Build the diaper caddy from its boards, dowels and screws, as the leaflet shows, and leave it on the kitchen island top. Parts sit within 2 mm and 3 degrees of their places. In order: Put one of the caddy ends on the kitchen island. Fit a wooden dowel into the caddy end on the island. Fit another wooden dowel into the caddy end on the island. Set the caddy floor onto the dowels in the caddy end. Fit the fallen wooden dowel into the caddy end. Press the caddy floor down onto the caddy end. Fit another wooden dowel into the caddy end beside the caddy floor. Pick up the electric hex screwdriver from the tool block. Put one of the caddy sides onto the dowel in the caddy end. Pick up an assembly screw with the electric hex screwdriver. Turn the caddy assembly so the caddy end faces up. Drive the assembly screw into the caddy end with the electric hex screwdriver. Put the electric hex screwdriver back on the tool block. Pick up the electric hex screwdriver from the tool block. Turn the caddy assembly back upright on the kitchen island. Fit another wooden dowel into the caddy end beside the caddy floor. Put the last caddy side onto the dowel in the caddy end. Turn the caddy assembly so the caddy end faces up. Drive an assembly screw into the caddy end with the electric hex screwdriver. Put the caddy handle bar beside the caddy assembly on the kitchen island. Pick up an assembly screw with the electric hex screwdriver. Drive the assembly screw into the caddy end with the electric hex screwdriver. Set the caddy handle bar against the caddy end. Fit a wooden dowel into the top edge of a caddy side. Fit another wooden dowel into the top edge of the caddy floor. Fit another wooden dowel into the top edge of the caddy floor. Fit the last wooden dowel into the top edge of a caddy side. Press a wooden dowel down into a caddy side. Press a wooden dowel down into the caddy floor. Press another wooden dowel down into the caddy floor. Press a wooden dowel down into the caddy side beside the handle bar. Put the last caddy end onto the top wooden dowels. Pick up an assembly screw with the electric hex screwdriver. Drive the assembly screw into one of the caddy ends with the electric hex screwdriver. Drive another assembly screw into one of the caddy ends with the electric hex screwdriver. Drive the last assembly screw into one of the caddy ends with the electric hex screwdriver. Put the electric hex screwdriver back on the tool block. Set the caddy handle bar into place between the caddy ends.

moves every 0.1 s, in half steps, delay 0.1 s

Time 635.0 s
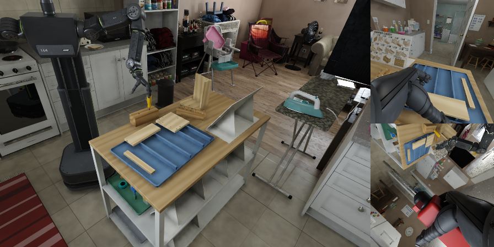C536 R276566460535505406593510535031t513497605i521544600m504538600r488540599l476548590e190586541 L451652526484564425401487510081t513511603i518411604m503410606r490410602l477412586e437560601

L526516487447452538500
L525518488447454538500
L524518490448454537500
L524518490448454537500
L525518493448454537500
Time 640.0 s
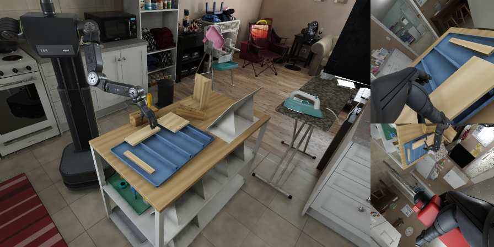C536 R276566460535505406593510535031t513497605i521544600m504538600r488540599l476548590e190586541 L461692508500600500421500562081t513511603i518411604m503410606r490410602l477412586e377646555

hold
hold
hold
L503500502
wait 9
L501500503
L502510504
L502522504
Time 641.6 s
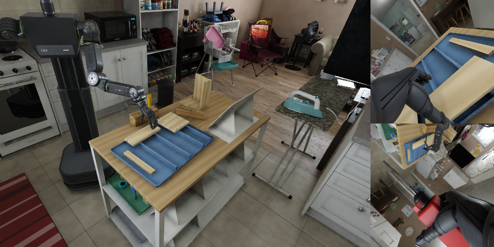C536 R276566460535505406593510535031t513497605i521544600m504538600r488540599l476548590e190586541 L462692508500600500421500562081t513511603i518411604m503410606r490410602l477412586e378646555

L502538504e505496496
L503550502e507494497
L502550501e509496497
L502544504e509498501
L501530503
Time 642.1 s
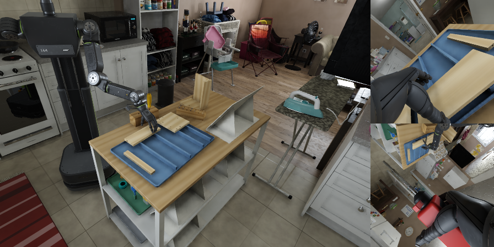C536 R276566460535505406593510535031t513497605i521544600m504538600r488540599l476548590e190586541 L462701508500600500421500562081t513511603i518411604m503410606r490410602l477412586e379646555

L501520503
L501510503
hold
hold
hold
